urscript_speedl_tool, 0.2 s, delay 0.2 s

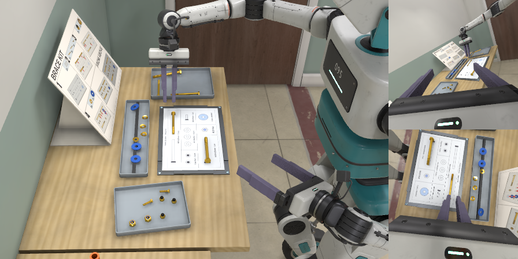R -62 942 1228, 1 93 -37, -100 0 -3, 18. L 180 803 784, -68 7 73, 71 33 62, 128. Camera 1017, 2 66 75, 100 -2 0

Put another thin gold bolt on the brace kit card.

speedl(in_tool([-0.106, 0.034, -0.033, -0.01, -0.67, -0.01]), a=5) # right
rq_move(220) # right
speedl(in_tool([0.000, 0.000, 0.000, 0.00, 0.00, 0.00]), a=5) # left
rq_move(0) # left
